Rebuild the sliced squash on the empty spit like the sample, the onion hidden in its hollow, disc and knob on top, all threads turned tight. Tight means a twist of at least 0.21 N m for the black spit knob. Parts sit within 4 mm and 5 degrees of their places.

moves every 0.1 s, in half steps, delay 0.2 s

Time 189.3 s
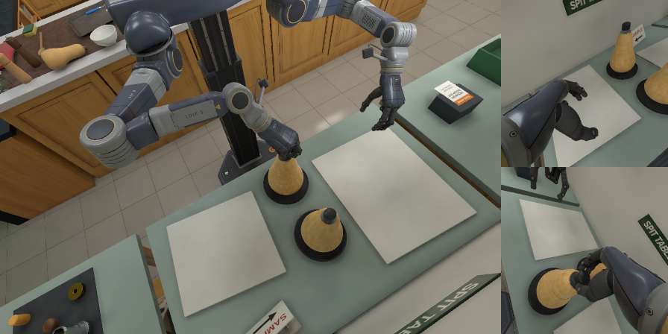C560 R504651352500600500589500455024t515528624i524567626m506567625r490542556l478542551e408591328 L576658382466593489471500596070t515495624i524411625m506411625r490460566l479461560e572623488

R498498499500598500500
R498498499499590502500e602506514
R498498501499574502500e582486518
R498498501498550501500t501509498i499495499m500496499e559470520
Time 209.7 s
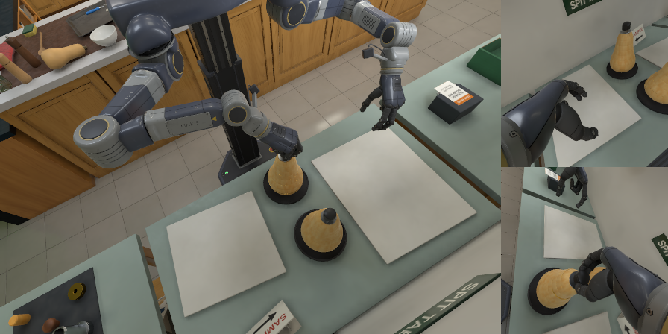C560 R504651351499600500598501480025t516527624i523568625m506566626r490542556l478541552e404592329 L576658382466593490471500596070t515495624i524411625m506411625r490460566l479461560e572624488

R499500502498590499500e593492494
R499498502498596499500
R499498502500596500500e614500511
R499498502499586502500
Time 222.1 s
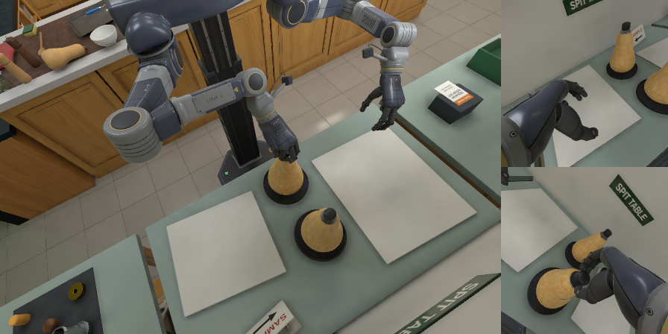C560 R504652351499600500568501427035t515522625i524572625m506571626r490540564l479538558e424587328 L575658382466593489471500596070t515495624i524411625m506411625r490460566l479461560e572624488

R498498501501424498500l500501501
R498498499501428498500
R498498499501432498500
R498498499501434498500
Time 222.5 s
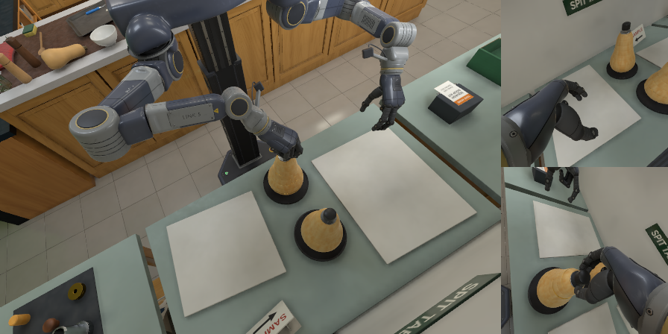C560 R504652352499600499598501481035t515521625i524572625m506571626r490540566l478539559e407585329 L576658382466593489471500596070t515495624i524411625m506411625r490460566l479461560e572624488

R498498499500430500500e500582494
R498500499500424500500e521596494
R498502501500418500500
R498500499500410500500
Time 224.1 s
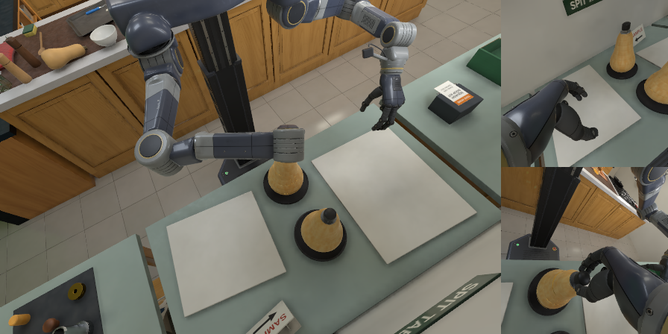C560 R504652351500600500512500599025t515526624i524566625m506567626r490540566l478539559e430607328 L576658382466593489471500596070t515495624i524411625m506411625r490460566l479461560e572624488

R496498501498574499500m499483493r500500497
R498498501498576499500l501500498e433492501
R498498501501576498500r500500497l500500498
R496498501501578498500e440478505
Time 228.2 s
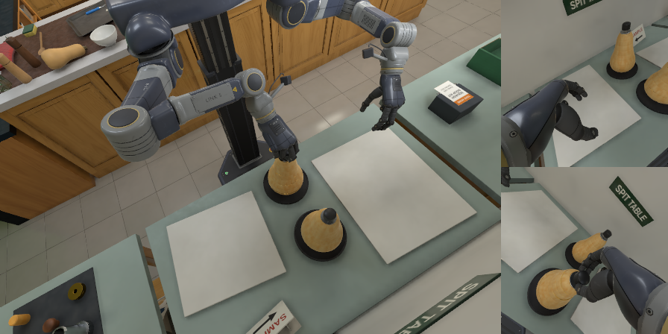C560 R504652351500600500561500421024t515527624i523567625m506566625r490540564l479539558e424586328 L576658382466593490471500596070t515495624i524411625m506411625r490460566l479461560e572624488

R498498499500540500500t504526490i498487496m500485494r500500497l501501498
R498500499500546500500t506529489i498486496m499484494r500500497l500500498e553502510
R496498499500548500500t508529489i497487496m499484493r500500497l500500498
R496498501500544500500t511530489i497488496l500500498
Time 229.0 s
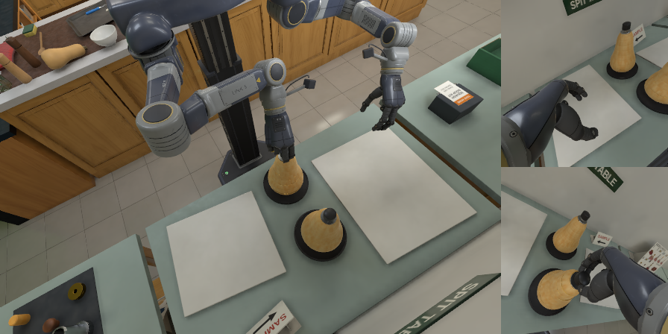C560 R505652351500600500512500401023t509528624i524565625m506567625r490540558l479540552e440588330 L576658382466593490471500596070t515495624i524411625m506411625r490460566l479461560e572624488

Rt500498500i500502500m500502500
Rt500497500i500503500m500503500
Rt501493500i500506500m500506500r500500501l500499501
Rt503494500i500506500m500504500r500500502l501499503
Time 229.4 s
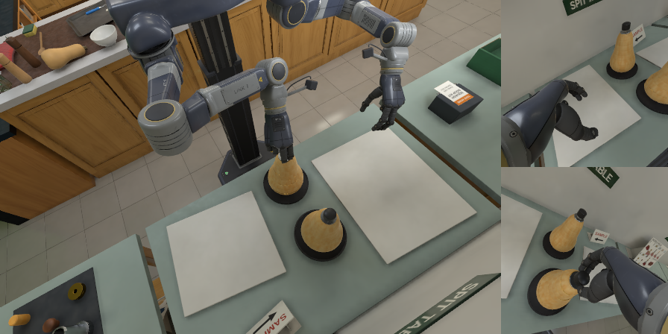C560 R504652351500600500509500400028t509525624i525567625m507569626r490540559l478540554e442587331 L576658382466593490471500596070t515495624i524411625m506411625r490460566l479461560e572624488

Rt504497500i499503500l501498503
Rt504500500i499501500r500500502
R498500501500486500500r500500502l500500502
R498500501500468500500r500500502
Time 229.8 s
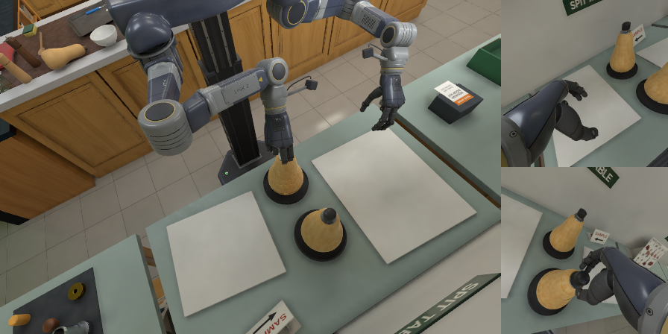C560 R504652351500600500509500400039t512520624i524573625m507573626r490540561l479538556e442587331 L576658382466593490471500596070t515495624i524411625m506411625r490460566l479461560e572624488

R496498501500452500500t501500500r500500502e453488490
R496498501500440500500t501502500i500498500m500497499r500500503l500501502
R496498501500442500500t501504500i500496500m500494499
R496498501501452498500t501504500i500496500m500495500l500500501e442500493
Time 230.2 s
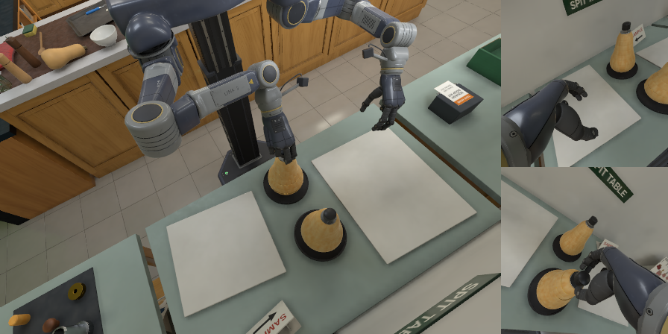C560 R504652351499600500536500407038t514520624i524573625m507573626r490540564l479539558e436586330 L576658382466593489471500596070t515495624i524411625m506411625r490460566l479461560e572624488

R498500501501472498500t500504500i500496500m500496500
Rt500503500i500496500m500496500
Rt500503500i500496500m499500500
Rt500502500i500499500m500499500
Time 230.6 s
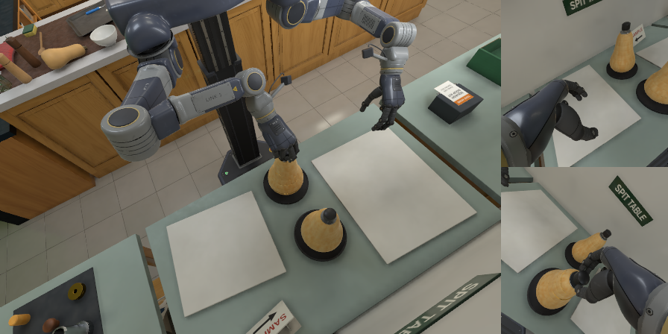C560 R504652351500600500562500421029t515525624i524568625m507568625r490540566l478539559e424585328 L575658382466593490471500596070t515495624i524411625m506411625r490460566l479461560e572624488

Rt501514497i499495499m500493498r500501498l500500499
R498498501500502500500t503524492i498489497m500487495r500500497l501500497
R498498501500510500500t503525491i498488496
R498498501500522500500t502525492i499486496m499485495r500500497l501501497
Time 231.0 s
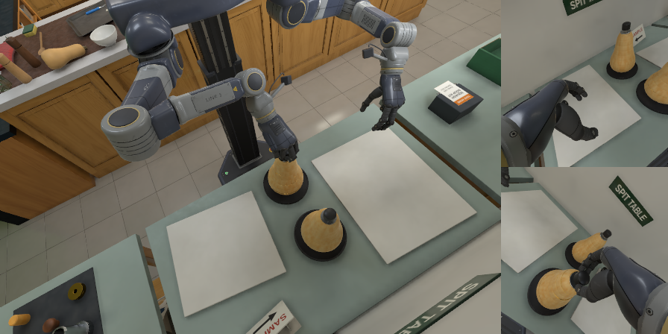C560 R504652351500600500561500421026t515527624i523567625m506567625r490540565l478539559e424585328 L576658382466593490471500596070t515495624i524411625m506411625r490460566l479461560e572624488

R498498499500534500500i499487496r500500497e538498505
R498498501500542500500t504527490i498486496m499484494r500500497l500500498
R498498501500546500500t506530489m500484493r500500497l500500498
R496498501500548500500t508529489l500500498
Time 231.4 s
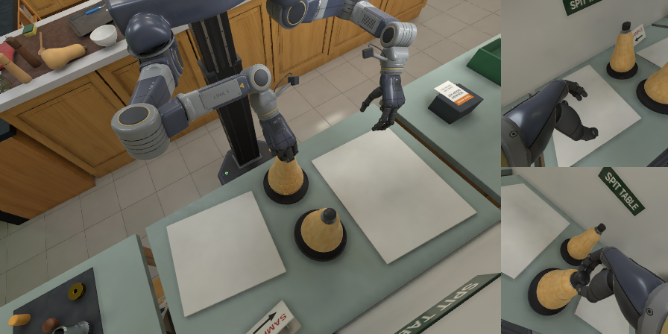C560 R504652351500600500545500411023t512527624i524565625m506566626r491540561l479540555e429586328 L576658382466593490471500596070t515495624i524411625m506411625r490460566l479461560e572624488

R494498500500542500500t511529489r500501497l500501498e541504510
R494498500500532500500t511525492i498490497m498485494r500501498
R494498500499520502500t506510498i499496499m499493498r499500500
Rt501499500i500501500m499500500r500499502l500499501
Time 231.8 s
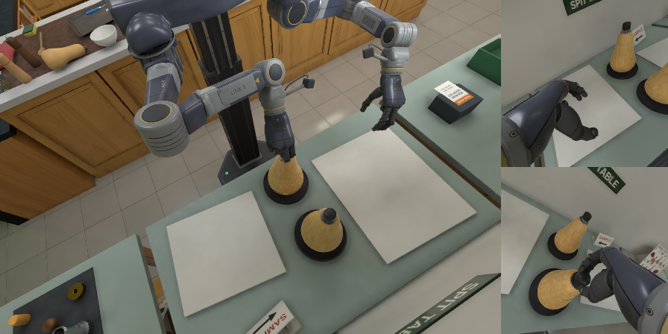C560 R505652352500600500515500401022t507528623i525563625m508567626r491540558l479540553e439587330 L576658382466593490471500596070t515495624i524411625m506411625r490460566l479461560e572624488

Rt501498500i499502500m500502500
Rt501497500i499503500m500503500
Rt501496500i499503500m501504500
Rt503494501i499506500m500505500r500500502l500500502
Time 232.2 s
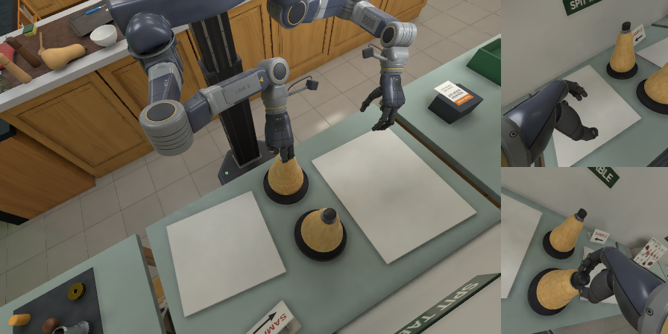C560 R504652351500600500509500400027t507526623i525566625m507569626r491540559l478539553e442588331 L576658382466593490471500596070t515495624i524411625m506411625r490460566l479461560e572624488

Rt505495501i499507500m500503500l500500503
Rt505497501i500504500r500500502l500500503
R498500501501498498500t504499500i500501500m499500499r500500502l501500504
R498500501501480498500r500500502l501499502
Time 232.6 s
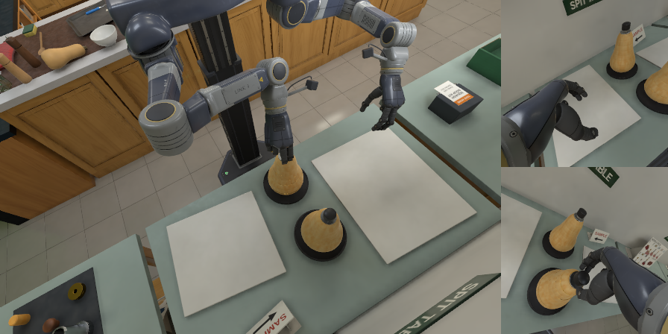C560 R504652351499600500508500400038t511520624i524573625m507574626r491540561l478539556e442587331 L576658382466593490471500596070t515495624i524411625m506411625r490460566l479461560e572624488

R496498501500458500500t502504500i500498500m500497500r499501504l500500502
R496498501500446500500t501505500i500495500m500495500e443486487
R496498501500444500500
R496498501498462499500t500504500i500495500m500495500r500500501
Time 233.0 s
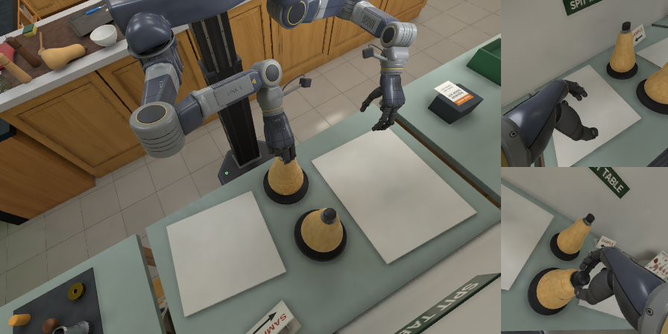C560 R504652352500600500529500404036t515522624i524572625m506572625r490540565l479539559e437587330 L576658382466593489471500596070t515495624i524411625m506411625r490460566l479461560e572624488

Rt500503500i500495500m500495500
Rt500503500i500495500m500501500
R499500502t501508498i499496499m500496498r500500499
Rt502520494i498492497m500491496r500500497l501500498
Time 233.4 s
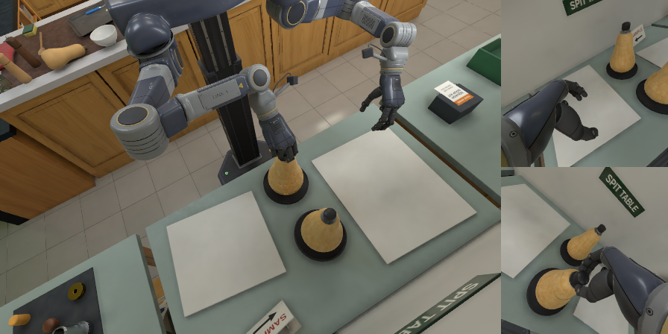C560 R504651351500600499550499413027t515525624i524567626m506567626r490540566l478539559e429586328 L575658382466593490471500596070t515495624i524411625m506411625r490460566l479461560e572624488

Rt503524492i498490497m499488496
R498500501501508498500t502520494m499490497r500500497l501501497
R498498501500516500500t502520494m500489496r500500497
R498498499500526500500t502521494i499489497m500489496l501500498e526498504
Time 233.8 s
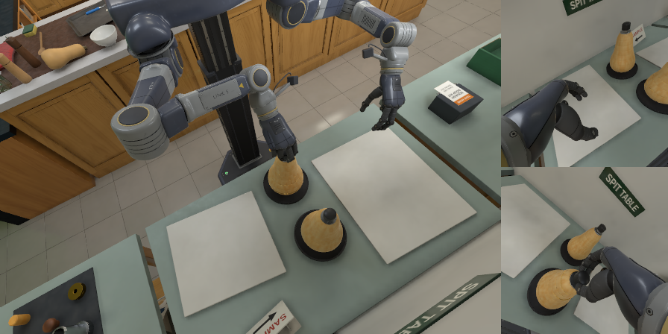C560 R504652351500600499549500413024t515527624i523566625m506567625r490540563l479539557e429586328 L576658382466593489471500596070t515495624i524411625m506411625r490460566l479461560e572624488

R498500501500532500500t503523493m500488496r500500497l500500498
R498500501500536500500t505526491i498488496m499487495l500500498
R496498501500536500500t507529489i498487495m499485494r500501497l500500498
R496498499500532500500i498487496m499484494r500501497l500501498
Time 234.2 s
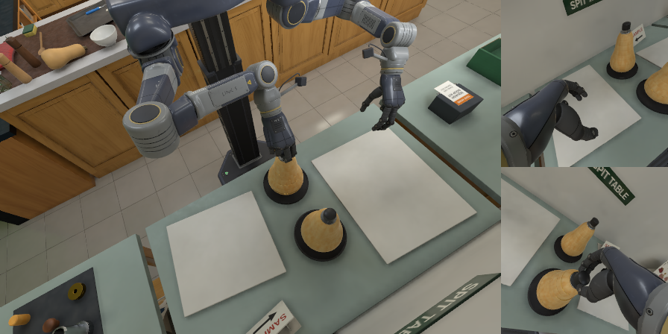C560 R504652352500600500530500405023t511528624i524565625m506567625r490540560l479540555e435586329 L576658382466593490471500596070t515495624i524411625m506411625r490460566l479461560e572624488

R496498499500526500500t511528490l500501498e523500507
R494498500500516500500t512528489r500501498
Rt514529489l500501499
hold
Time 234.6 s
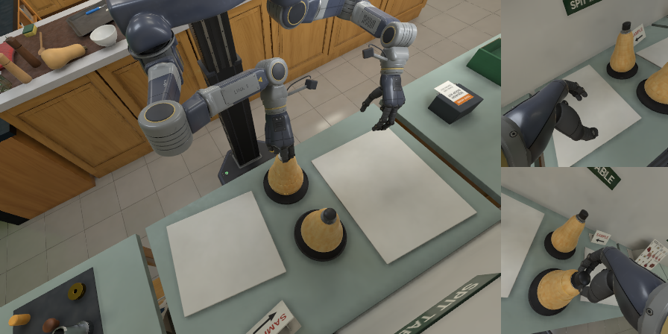C560 R505652352500600500510500400022t508529623i525564625m506567625r490541557l478541552e441588331 L576658382466593489471500596070t515495624i524411625m506411625r490460566l479461560e572624488

Rt515528489r499502499
Rt513524492i497489496m500486494r500501500
Rt505511498i498495499m500494498
Rt499500500i500501500m500501500r500499500
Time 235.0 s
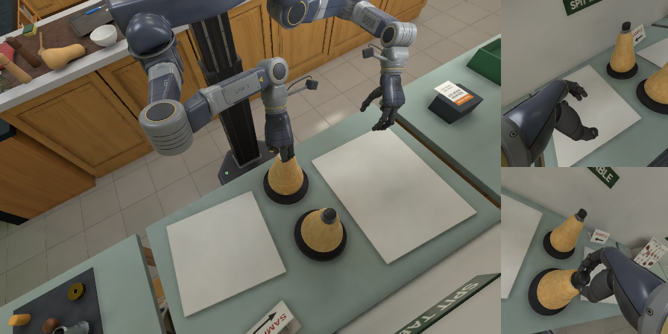C560 R504652352500600500509500400022t510529623i525564625m506567625r490543556l478542551e442587331 L576658382466593490471500596070t515495624i524411625m506411625r490460566l479461560e572624488

Rt499498500i500502500m499502500r500499500
R496498501t500498500i500503500m499503500
R496482501t500497500i500503500m500504500e501478504
R498458501t503489500i500510500m500509500r500499504l501498502e494450507
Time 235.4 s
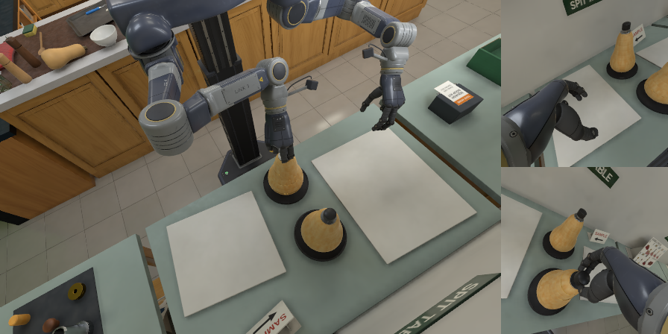C560 R504652351500600500508500400027t508526624i526567625m506569625r490542556l478542551e442587331 L576658382466593490471500596070t515495624i524411625m506411625r490460566l479461560e572624488

R487438500t505486500i499514500m500512500l500499503e479444506
R470426495i498511500m500508500r499501505l500498505e462452503
R445436490t503495501r500500505l500499504e438464496
R422454487r500499504l500500503e419476493
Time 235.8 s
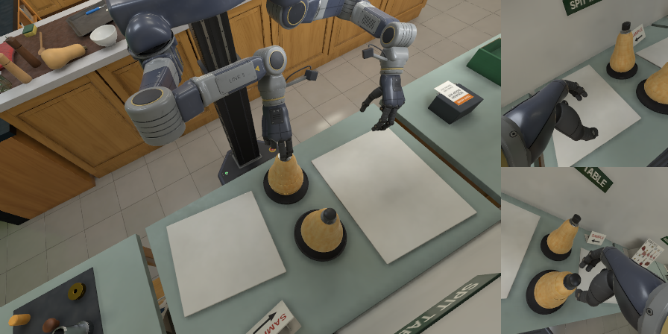C560 R502642351500600500508500400050t512515624i525579625m506580625r490541560l478540554e440579332 L576658382466593489471500596070t515495624i524411625m506411625r490460566l479461560e572624488

R413466485t502500500r500499503l501500502
R411470484t501500500r500500502e407514491
R419472486l501500501e415532491
R428476489r500500501l500500501e424532496
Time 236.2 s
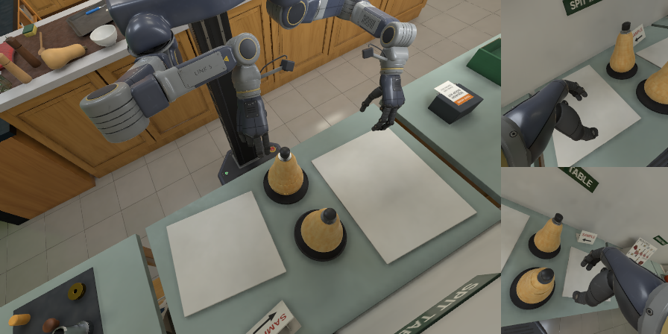C560 R486631348500600500508499400055t515512624i524581625m506581625r490540565l478540558e423573331 L575658382466593489471500596070t515495624i524411625m506411625r490460566l479461560e572624488

R442482491l500500501e439528501
R458486494e456524501
R476492497
R492496500
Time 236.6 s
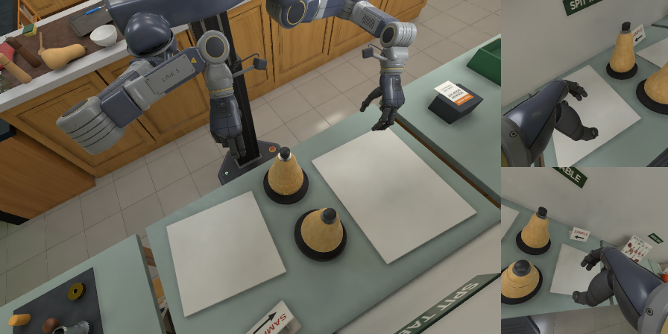C560 R472627346500600500508500400055t515512624i524582625m506581625r490540566l479539559e405579330 L575658382466593489471500596070t515495624i524411625m506411625r490460566l479461560e572624488

hold
hold
hold
hold
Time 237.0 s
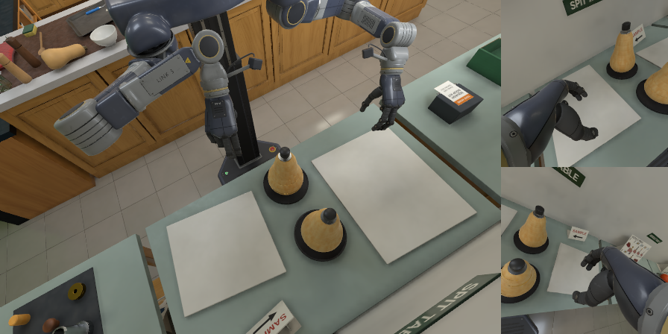C560 R470626345500600500508500400055t515512624i524582625m506581625r490540566l479539559e402581331 L576658382466593490471500596070t515495624i524411625m506411625r490460566l479461560e572624488

hold
hold
hold
hold
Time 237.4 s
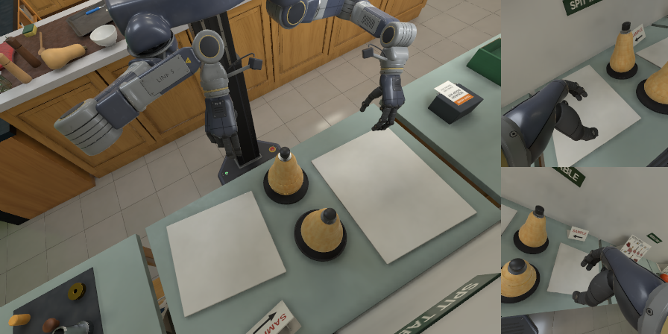C560 R470626345500600500508500400055t515512624i524582625m506581625r490540566l479539559e403581331 L576658382466593490471500596070t515495624i524411625m506411625r490460566l479461560e572624488

hold
hold
hold
hold
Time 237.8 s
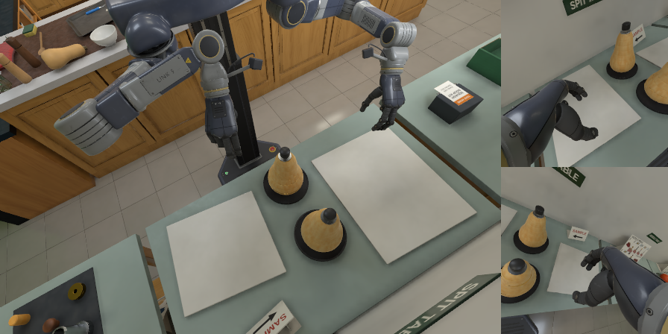C560 R470626345500600500508500400055t515512624i524582625m506581625r490540566l479539559e403581331 L576658382466593490471500596070t515495624i524411625m506411625r490460566l479461560e572624488

done
